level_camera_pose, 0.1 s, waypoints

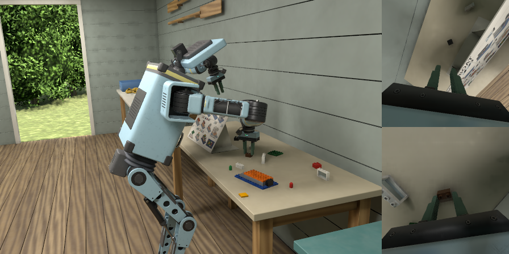R 305 590 1806, 1 100 0, -82 1 58, 33. L 181 289 2173, 30 95 10, -80 30 -52, 24. Base. Camera 615, -1 23 97, 100 4 0
R576648702501600500418501558033 L545572793530595510420530448024 B500500500

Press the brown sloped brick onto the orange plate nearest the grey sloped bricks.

R576649702501600500418500557030
